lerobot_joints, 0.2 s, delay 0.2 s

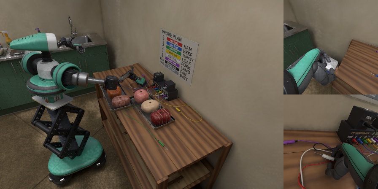R joints 74 52 -82 70 37 -54 108, 671 -422 -3, 38 16 -91, 46 -89 3, 11, tips 18 28 106, 18 66 108, 6 44 74, -10 40 66, -21 39 60. L joints 53 61 -27 117 64 -74 73, 537 210 244, 17 -57 -81, -94 -33 3, 11, tips 18 -29 106, 17 -66 108, 6 -44 74, -10 -40 66, -22 -40 59. Torso joints 263. Base. Camera -571 -1210 905, 69 44 -57, 53 -85 0
{"right_j1.pos": 73.7, "right_j2.pos": 52.4, "right_j3.pos": -82.4, "right_j4.pos": 69.5, "right_j5.pos": 36.9, "right_j6.pos": -53.8, "right_j7.pos": 107.6, "right_grip.pos": 12, "right_thumb_x.pos": 17.8, "right_thumb_y.pos": 28.3, "right_thumb_z.pos": 105.9, "right_index_x.pos": 17.6, "right_index_y.pos": 65.7, "right_index_z.pos": 107.8, "right_middle_x.pos": 6.3, "right_middle_y.pos": 43.7, "right_middle_z.pos": 74.1, "right_ring_x.pos": -9.6, "right_ring_y.pos": 40.1, "right_ring_z.pos": 65.7, "right_little_x.pos": -21.1, "right_little_y.pos": 38.7, "right_little_z.pos": 60.0, "left_j1.pos": 53.0, "left_j2.pos": 60.7, "left_j3.pos": -26.6, "left_j4.pos": 116.8, "left_j5.pos": 64.4, "left_j6.pos": -74.5, "left_j7.pos": 72.6, "left_grip.pos": 12, "left_thumb_x.pos": 17.5, "left_thumb_y.pos": -28.6, "left_thumb_z.pos": 106.1, "left_index_x.pos": 17.3, "left_index_y.pos": -65.9, "left_index_z.pos": 108.2, "left_middle_x.pos": 6.3, "left_middle_y.pos": -43.5, "left_middle_z.pos": 73.9, "left_ring_x.pos": -9.7, "left_ring_y.pos": -40.1, "left_ring_z.pos": 65.7, "left_little_x.pos": -21.6, "left_little_y.pos": -39.6, "left_little_z.pos": 59.3, "t1.pos": 263.1, "forward.pos": 0.0, "left.pos": 0.0, "turn_left.pos": 0.0}

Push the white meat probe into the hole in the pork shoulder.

{"right_j1.pos": 73.7, "right_j2.pos": 52.3, "right_j3.pos": -82.4, "right_j4.pos": 69.2, "right_j5.pos": 37.2, "right_j6.pos": -53.7, "right_j7.pos": 107.3, "right_grip.pos": 4, "right_thumb_x.pos": 17.3, "right_thumb_y.pos": 33.3, "right_thumb_z.pos": 106.0, "right_index_x.pos": 17.6, "right_index_y.pos": 60.8, "right_index_z.pos": 107.8, "right_middle_x.pos": 6.3, "right_middle_y.pos": 43.7, "right_middle_z.pos": 74.3, "right_ring_x.pos": -9.6, "right_ring_y.pos": 40.0, "right_ring_z.pos": 65.6, "right_little_x.pos": -20.9, "right_little_y.pos": 38.7, "right_little_z.pos": 60.0, "left_j1.pos": 53.2, "left_j2.pos": 60.6, "left_j3.pos": -26.7, "left_j4.pos": 116.7, "left_j5.pos": 64.3, "left_j6.pos": -74.6, "left_j7.pos": 72.6, "left_grip.pos": 12, "left_thumb_x.pos": 17.5, "left_thumb_y.pos": -28.7, "left_thumb_z.pos": 106.1, "left_index_x.pos": 17.1, "left_index_y.pos": -65.7, "left_index_z.pos": 108.1, "left_middle_x.pos": 6.2, "left_middle_y.pos": -43.9, "left_middle_z.pos": 73.8, "left_ring_x.pos": -9.7, "left_ring_y.pos": -40.1, "left_ring_z.pos": 65.7, "left_little_x.pos": -21.4, "left_little_y.pos": -39.4, "left_little_z.pos": 58.9, "t1.pos": 262.9, "forward.pos": 0.0, "left.pos": 0.0, "turn_left.pos": 0.0}
